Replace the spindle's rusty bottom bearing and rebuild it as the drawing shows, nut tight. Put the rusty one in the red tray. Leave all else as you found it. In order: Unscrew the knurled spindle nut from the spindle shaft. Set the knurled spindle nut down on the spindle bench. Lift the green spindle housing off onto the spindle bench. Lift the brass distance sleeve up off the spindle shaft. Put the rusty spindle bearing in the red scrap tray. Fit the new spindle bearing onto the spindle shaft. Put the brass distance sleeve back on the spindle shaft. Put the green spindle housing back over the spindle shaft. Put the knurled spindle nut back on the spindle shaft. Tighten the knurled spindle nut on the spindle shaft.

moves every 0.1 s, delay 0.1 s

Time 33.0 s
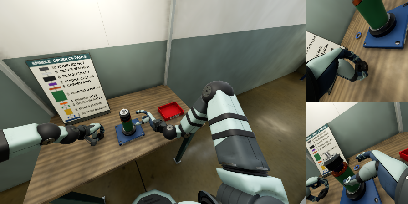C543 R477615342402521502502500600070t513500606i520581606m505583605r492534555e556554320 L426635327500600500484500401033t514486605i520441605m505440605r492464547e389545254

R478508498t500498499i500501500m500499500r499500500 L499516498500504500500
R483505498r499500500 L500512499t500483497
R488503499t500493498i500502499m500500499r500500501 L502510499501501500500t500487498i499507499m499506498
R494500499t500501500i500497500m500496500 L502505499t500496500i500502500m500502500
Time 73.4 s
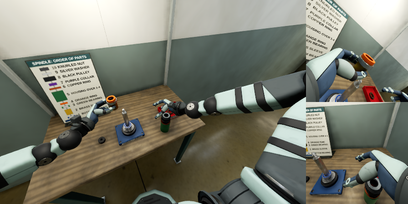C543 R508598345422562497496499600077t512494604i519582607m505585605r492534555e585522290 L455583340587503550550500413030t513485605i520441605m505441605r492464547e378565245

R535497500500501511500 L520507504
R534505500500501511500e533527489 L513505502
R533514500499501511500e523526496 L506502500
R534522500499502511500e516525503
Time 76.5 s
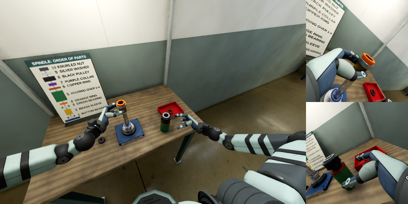C543 R540627346402521501501500600078t512493604i519582606m505586605r492534555e617572282 L462592341586505550550501413030t513485605i520441605m505441605r492464547e382569255

L500510498
L500511499
L500515499
L499517499
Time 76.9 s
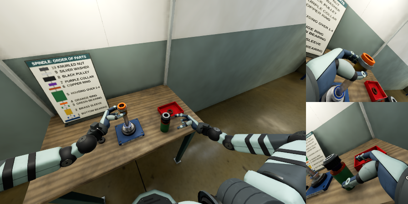C543 R540627346402521501501500600078t512493604i519582606m505586605r492534555e617572283 L462598341586505550550501413030t513485605i520441605m505441605r492464547e383572257

L499518499
L499518499
L499519498
L499520498
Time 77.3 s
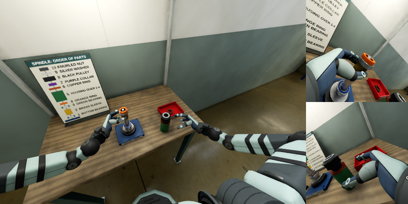C543 R540627346402521501502500600078t512493604i519582606m505586605r492534555e617572283 L462606341586505550550501413031t513485605i520441605m505441605r492464547e384577259

L499526499
L499529499
L499525498e505519503
L499520498
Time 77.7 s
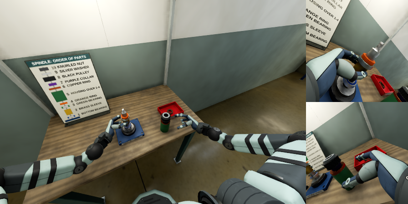C543 R540627346402521501502500600078t512493604i519582606m505586605r492534555e617572283 L462618341586505550550501413030t513485605i520441605m505441605r492464547e386584262

L499514499
L499509499t502489498i499505499m500505499
L499503499t500498500i500501500m500501500
L499502498t499500500i500499500m500499500
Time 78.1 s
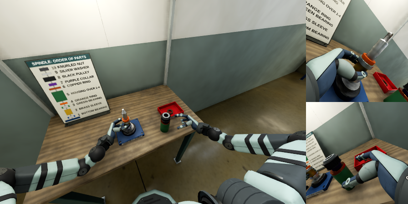C543 R540627346402521501501500600078t512493604i519582606m505586605r492534555e617572283 L462623342586504550550501413031t513485605i519441605m505441605r492464547e388589263

R499499499 Lt499500500
Lt499500500i500499500m500499500
Lt500501500i500499500m500499500
Lt500504500i500496500m500496500
Lt500507500i500492500m500491500r500501503
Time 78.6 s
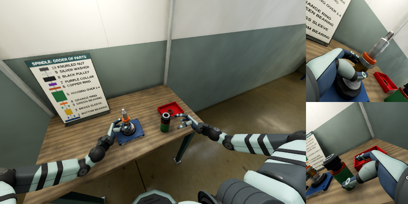C543 R539627346402521501502500600078t512493604i519582606m505586605r492534555e617572283 L462624341586505550550501413035t513487605i520439606m505439606r492464547e388589263

Lt500509500i500489500m500489500r500502505
Lt500509500i500488500m500488500r500502506
Lt500505500r500501505
hold
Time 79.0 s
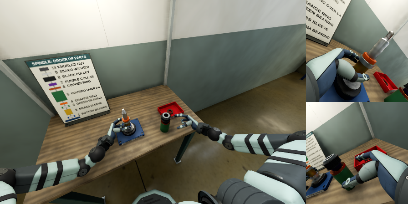C543 R539627346402521501501500600078t512493604i519582606m505586605r492534555e617572283 L462624341586505550550501413054t513495605i520428606m505428606r492466551e388589263

Lr500500502
Lt500499500
Lr500500501
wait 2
R494500499t500504500i501503499m500497500 L493498495
R486502499i501500499m500496500 L485496491
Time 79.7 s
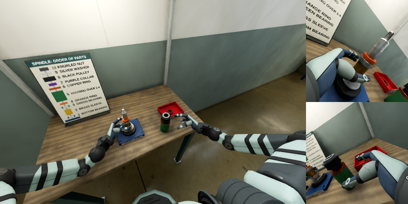C543 R539627346402521501501500600078t512493604i519582606m505586605r492534555e617572283 L462624341586505550550501413060t513497605i520424606m505424606r492466555e388589263

R478504499i501501499 L477494486
R473505499i500501499 L471493482500501501500
R474505499i500503498 L471493483499502505500
R478504499i500503498 L474495485498504510500
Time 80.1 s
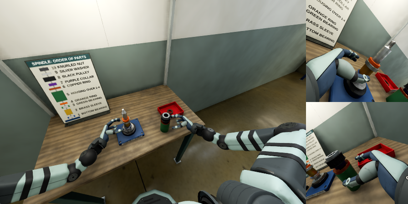C543 R531629346402521501501500600071t513497604i520579607m505582605r492534555e612572292 L452622336587506550550501413060t513497605i520424606m505424606r492466555e382585254

R483502499i500502498 L479496490497507517500
R488501499t500503500i500507498m500498500 L483498494497510524500
R494501499t500506500i500503498m500495500 L485499495496512528500
R498500499t500506500i500498499m500495500 L486498496495512529500e497474484
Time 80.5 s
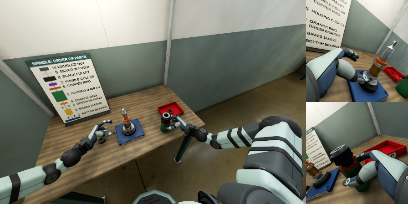C543 R523631346402521501501500600071t513498604i520581606m505581605r492534555e607574299 L443621332587529541540509409060t513497605i520424606m505424606r492466555e377574243

Rt500506500m500495500 L486498496495512530500
Rt500506500i500495500m500495500 L486500496495512530500
Rt500506500i500495500m500495500 L487500496495512530500
Rt500501500i500495500m500495500 L488500496496511530500
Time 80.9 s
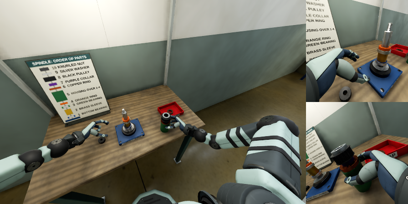C543 R522631346402521501501500600060t513505604i520579605m505575605r492534555e606574299 L436622330570567523516516403060t513497605i520424606m505424606r492466555e377563238

Ri500495500m500499500 L488500496496511529500
Ri500495500 L488500496495512530500
Ri500495500m500501500 L488502496495512530500
Rt500507500i500498500m500497500 L489503496496511528500
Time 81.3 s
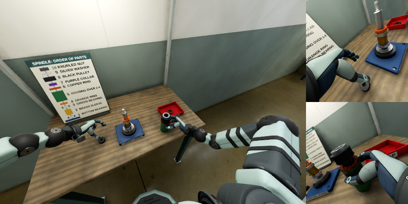C543 R522631346402521501501500600056t513505604i520573605m505573605r492534555e606574299 L429624328536593508492512401060t513497605i520424606m505424606r492466555e381551242

Rt501522498i500491500m500490499r500500498 L492508496497508522500
Rt502535493i499484499m500483497 L495514496497506515500
Rt503538491i499481498m499482496r500500497 L497517498498503508500
Rt503539490i499480497m499481495 L499515499500501503500
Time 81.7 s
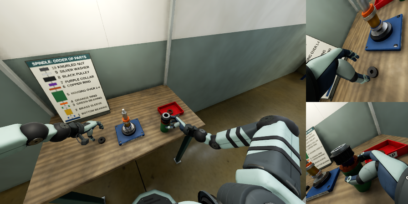C543 R522631346402521501501500600053t513507604i520572605m506572605r492534554e606574299 L424628326503600500477501403060t513497605i520424606m505424606r492466555e387542249

Rm499481495r500500498 L500509499
Rr500500498
Rt503539489r500500498 L500500499500500500500
hold
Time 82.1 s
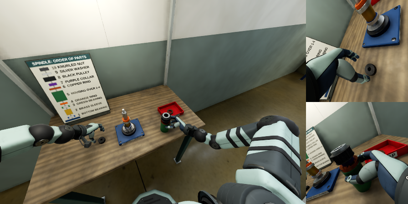C543 R522631346402521501501500600052t513507605i520571605m505571605r492534551e606574299 L424632326500600500476500403060t513497605i520424606m505424606r492466555e388543252

Rr500500498
L500499499
R501499500
R502500500i498480497r500501499 L501499499
R502500500500501500500
hold
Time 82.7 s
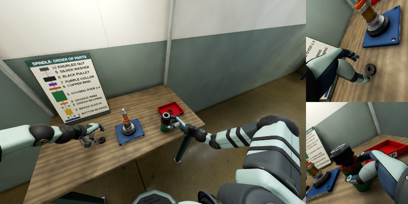C543 R523631347402521501501500600052t513507605i520571605m505571605r492534548e606574299 L424632326500600500476500403060t513497605i520424606m505424606r492466555e388543252

hold
R501494500r500501499 L500507500t500499500i500502500m500503500
R501486500 L500515500t500497500i500504500m500504500
R500476499 L500519499e498514508
